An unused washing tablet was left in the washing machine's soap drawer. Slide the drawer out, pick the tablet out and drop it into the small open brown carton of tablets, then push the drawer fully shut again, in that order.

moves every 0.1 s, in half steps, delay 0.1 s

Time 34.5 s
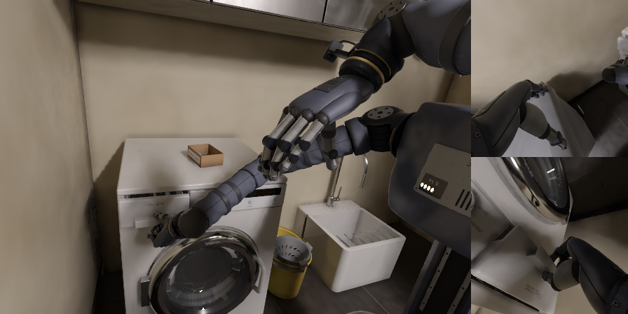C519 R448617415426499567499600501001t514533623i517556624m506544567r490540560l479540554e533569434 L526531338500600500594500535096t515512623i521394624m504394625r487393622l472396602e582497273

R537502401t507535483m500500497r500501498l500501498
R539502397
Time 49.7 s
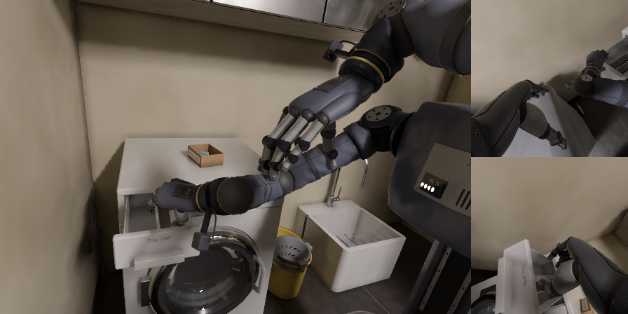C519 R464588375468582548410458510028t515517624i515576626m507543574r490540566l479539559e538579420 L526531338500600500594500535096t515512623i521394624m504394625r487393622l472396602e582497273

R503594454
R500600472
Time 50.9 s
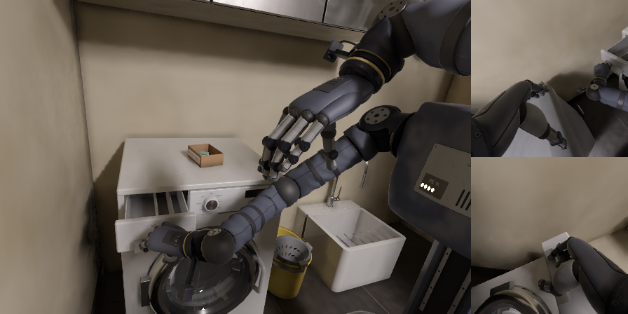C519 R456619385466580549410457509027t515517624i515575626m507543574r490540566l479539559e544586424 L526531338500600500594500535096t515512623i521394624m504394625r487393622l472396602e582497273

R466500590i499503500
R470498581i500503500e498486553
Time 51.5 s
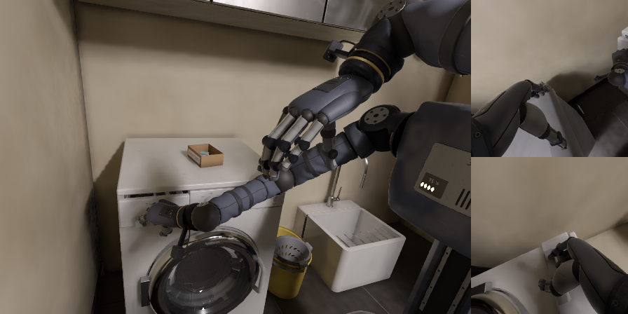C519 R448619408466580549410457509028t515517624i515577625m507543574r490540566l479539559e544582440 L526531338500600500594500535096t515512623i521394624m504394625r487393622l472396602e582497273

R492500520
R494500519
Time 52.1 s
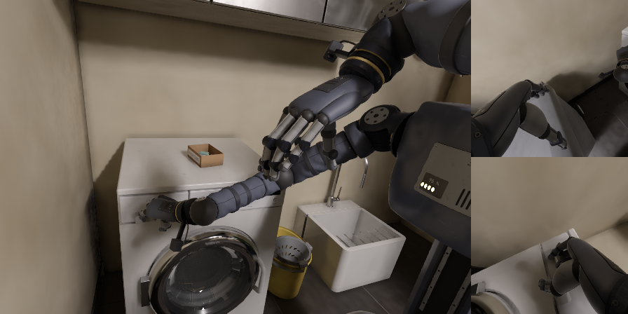C519 R445619414466580549410457509028t515517624i516577625m507543574r490540566l479539559e544582443 L526531338500600500594500535096t515512623i521394624m504394625r487393622l472396602e582497273

R500500504
R502500501t500495500i499506500
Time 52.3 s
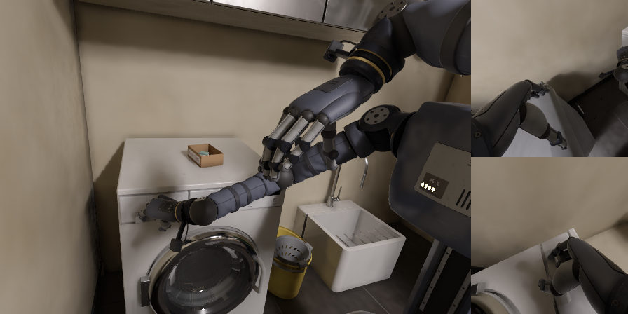C519 R445619414466580549410457509027t515517624i515576625m507543574r490540566l479539559e544582443 L526531338500600500594500535096t515512623i521394624m504394625r487393622l472396602e582497273

R509496484t500487500i499516500
R515490463t500480500i499528498
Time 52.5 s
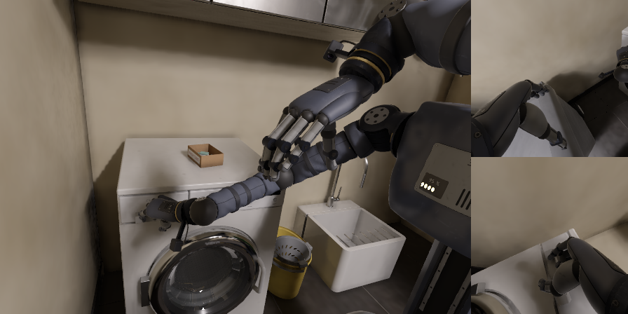C519 R445619414466580549410457509029t515516624i515577625m507543574r490540566l479539559e544582443 L526531338500600500594500535096t515512623i521394624m504394625r487393622l472396602e582497273

R522474440t501477499i501525497
R526458429t500483499i501514498
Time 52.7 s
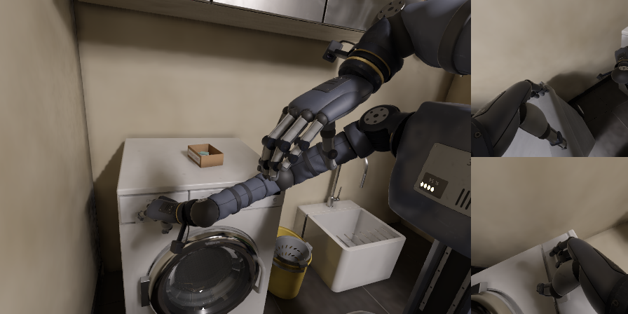C519 R447618411466580549410457509048t515505625i514593625m507543574r490540566l479539559e544582441 L526531338500600500594500535096t515512623i521394624m504394625r487393622l472396602e582497273

R526442431i501504500
R524436441t500497499e483488472
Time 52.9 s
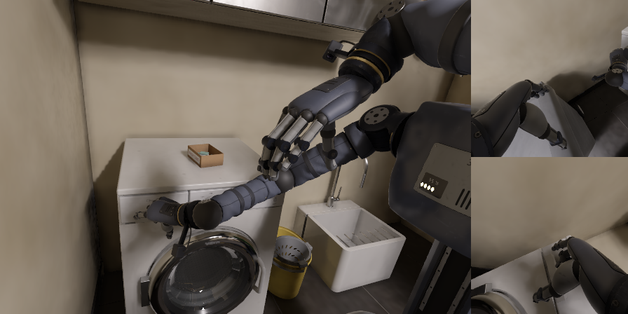C519 R449614404466580549410457509069t515491624i515607623m507543574r490540566l479539559e543583438 L526531338500600500594500535096t515512623i521394624m504394625r487393622l472396602e582497273

R518444455i500498501e483486478
R512460470
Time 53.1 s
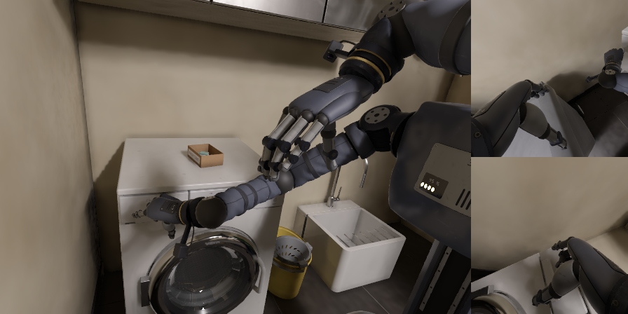C519 R452607397466580549410457509071t515488623i515607623m507543574r490540566l479539559e541582435 L526531338500600500594500535096t515512623i521394624m504394625r487393622l472396602e582497273

R506478485
hold
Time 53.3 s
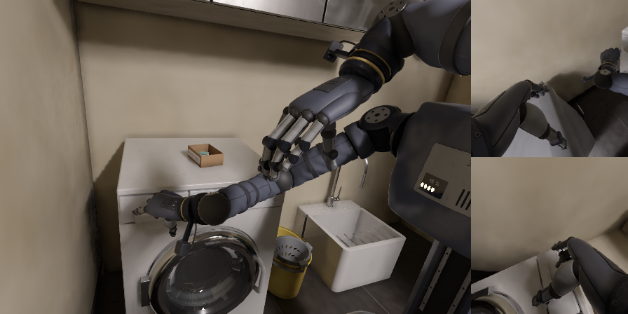C519 R453602393466580549410457509071t515488623i515606624m507543574r490540566l479539559e540580433 L526531338500600500594500535096t515512623i521394624m504394625r487393622l472396602e582497273

hold
R500500500
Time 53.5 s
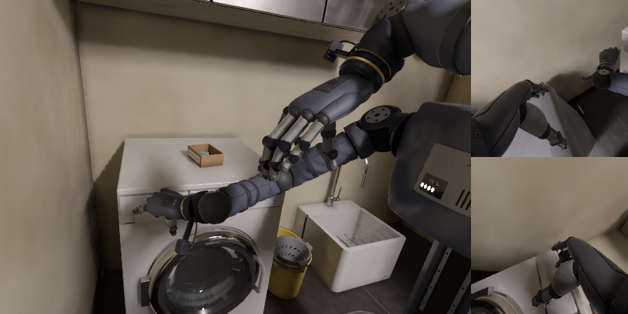C519 R454601393466580549410457509071t515488623i515605624m507543574r490540566l479539559e540580432 L526531338500600500594500535096t515512623i521394624m504394625r487393622l472396602e582497273

hold
hold
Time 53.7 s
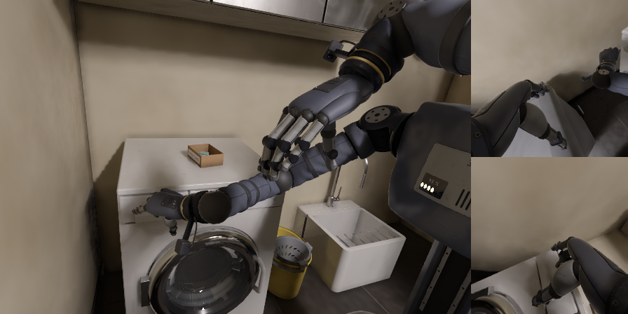C519 R453601393467580549410457509071t515488623i515605624m507543574r490540566l479539559e540580432 L526531338500600500594500535096t515512623i521394624m504394625r487393622l472396602e582497273

hold
R500500500
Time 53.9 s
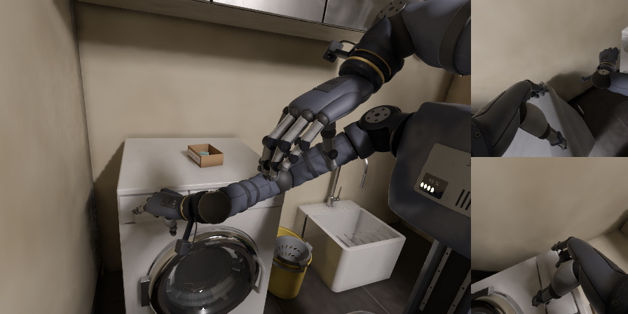C519 R453601393466580549410457509071t515488623i515605624m507543574r490540566l479539559e540580432 L526531338500600500594500535096t515512623i521394624m504394625r487393622l472396602e582497273

hold
hold
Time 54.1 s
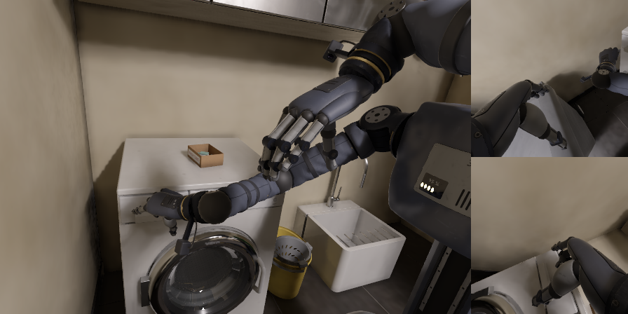C519 R453601393467580549410457509071t515488623i515605624m507543574r490540566l479539559e540580432 L526531338500600500594500535096t515512623i521394624m504394625r487393622l472396602e582497273

hold
hold
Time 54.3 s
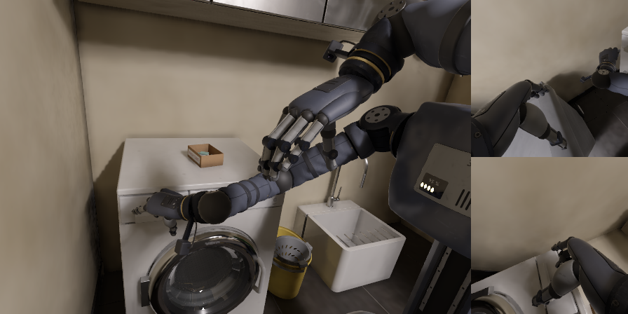C519 R453601393466580549410457509071t515488623i515605624m507543574r490540566l479539559e540580432 L526531338500600500594500535096t515512623i521394624m504394625r487393622l472396602e582497273

hold
hold
